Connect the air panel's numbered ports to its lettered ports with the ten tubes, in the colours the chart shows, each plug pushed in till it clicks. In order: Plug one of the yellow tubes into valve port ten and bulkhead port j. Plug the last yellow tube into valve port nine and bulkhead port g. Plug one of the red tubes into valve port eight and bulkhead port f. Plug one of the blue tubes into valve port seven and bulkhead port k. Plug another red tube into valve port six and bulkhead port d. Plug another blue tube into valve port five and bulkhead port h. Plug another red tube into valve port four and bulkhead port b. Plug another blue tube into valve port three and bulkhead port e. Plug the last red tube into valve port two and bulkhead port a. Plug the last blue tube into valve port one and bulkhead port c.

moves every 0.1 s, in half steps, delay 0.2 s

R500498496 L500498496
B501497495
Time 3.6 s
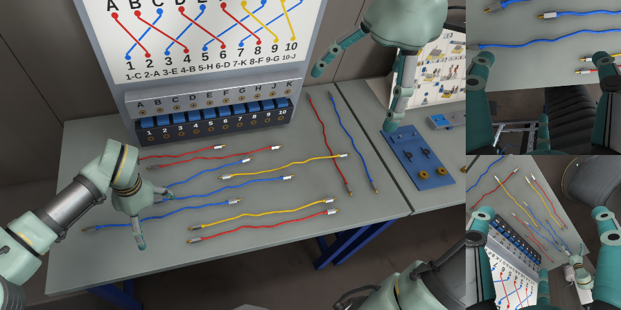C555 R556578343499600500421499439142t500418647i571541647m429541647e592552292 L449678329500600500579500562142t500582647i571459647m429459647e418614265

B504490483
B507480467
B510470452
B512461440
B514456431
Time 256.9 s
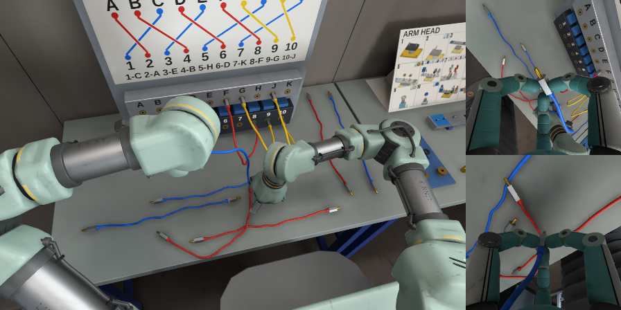C555 R528691349490599506548510413009t500486631i511506631m490506632e603635360 L474628339476588542479453586014t500517632i512493632m488493632e425586288

R570420534495476490500 L547638512473500495500
R567420532497476490500t500509494i488492490m512492490 L547642512473500493500e526596584
R563422530497478490500t500508495i490493492m510493492 L547644512473500493500e530608582
R555434525497482490500t500509495i489492491m512492491 L547644512473500493500
R542450518497486492500t500510493i487491489m513491489 L547646512475500492500
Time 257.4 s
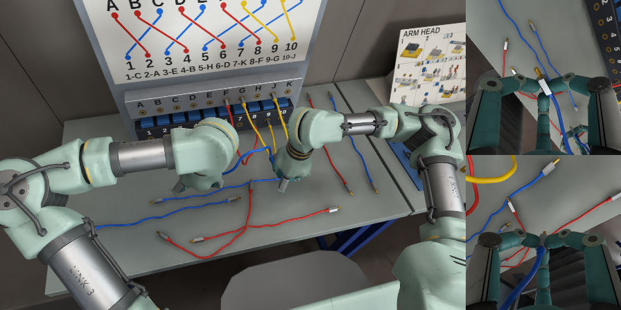C555 R542675356495600502562504422009t500486631i511506631m490506632e614624359 L483656341479595525477471593014t500517632i512493632m488493632e429598301

R527468511499490494500t500509494i488492490m512491490 L547646512475500492500
Rt500507496i491493493m509493493 L545644512475500494500
R504492500500498498500e498498500 L541632508477500494500e540620536
Re496508502 L533618507482500496500
Ri492493493 L522594504487500495500
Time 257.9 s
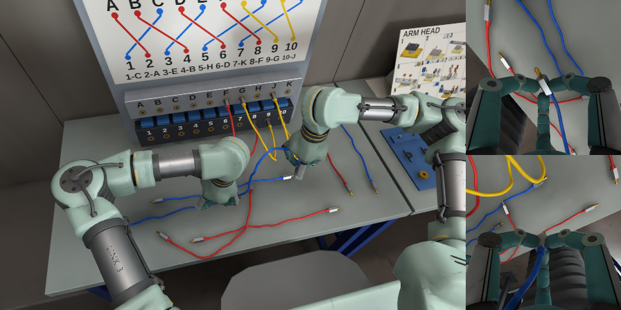C555 R549667360499600500569501428009t500486631i510505632m490505632e619616357 L493689344484599505476492597014t500517632i512493632m488493632e436623316

L512572501
L504548500498500498500
L502530498
L500514498
hold
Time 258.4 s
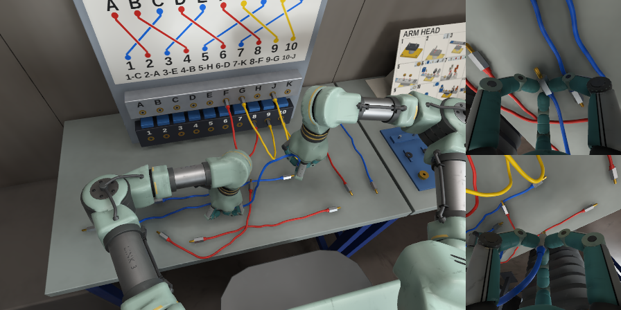C555 R549667360500600500569500428009t500486631i511505632m490505632e619617357 L497708345487599496476500597014t500517632i512493632m488493632e441641319

hold
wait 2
Rm508493494
hold
R498498496 L498496498
hold
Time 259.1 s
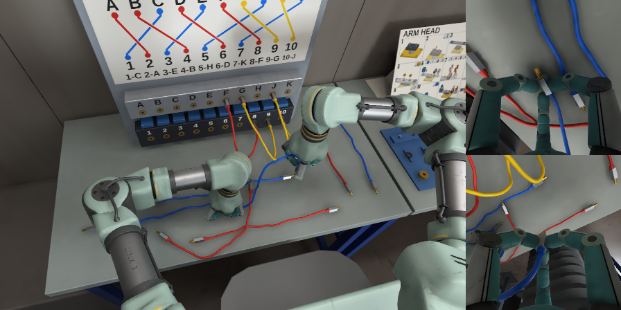C555 R549667360500600500569500428009t500486632i511505632m490505632e619617357 L497709345487599497476500597014t500517632i512493632m488493632e441643318

hold
L500498498
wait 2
Lt500496498i500503499m501502499
L498498496t500500501i499500500m501500500
L496498496t500502500i501499500m499499500
L494498497t500503500i503498500m497499500
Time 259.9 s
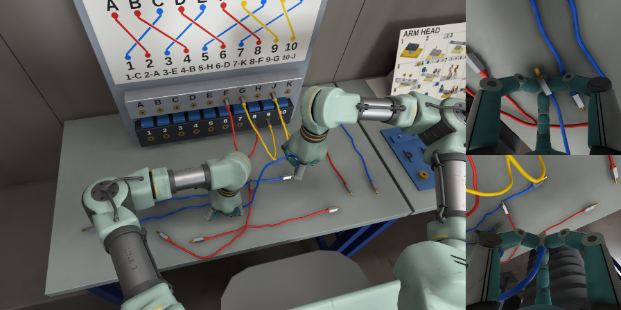C555 R549667360500600500569500428009t500486632i511505632m489505632e619617357 L497709345487599497476500597014t500517632i512492632m488493632e441643318

Lt500504499i504498499m495498500
L494496497t500509501i509496500m491495500
R502494498i493493493 L489486495t500510500i513494500m489494501
R502492498 L481474494t500507501i510495501
R504482500 L473450489503506492500t500503500i505497501
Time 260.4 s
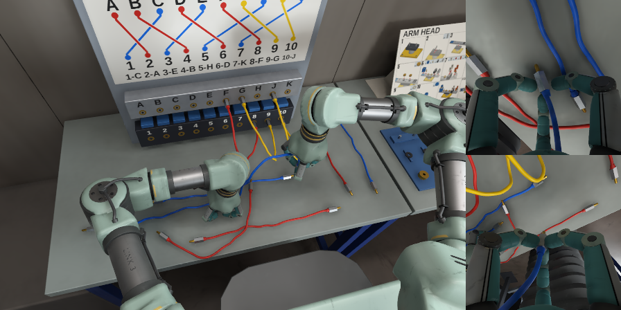C555 R549667359500600500569500428009t500486632i511505632m489505632e619617357 L496709344487599497476500597024t500522632i516490632m484491631e440643318

R506472499m507492493 L466426483508514481500
R508460499 L462402478514524462500m499499500
R510454497 L461388474521534450500
R508458499 L461382474529540441500
R506468499 L465388475530540441500e410532374
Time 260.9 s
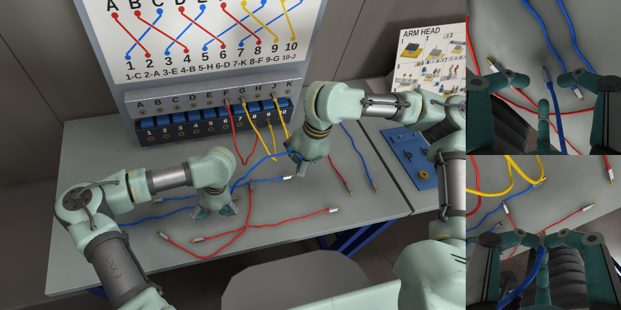C555 R550663360500600500569500428009t500485632i511504631m489505632e620614356 L491698342497600501483498599042t500529633i525485633m475486633e430638310

R504480500 L474408480527534451500e436528398
L483434486521526464500e461524427
L491462493512514479500
hold
hold
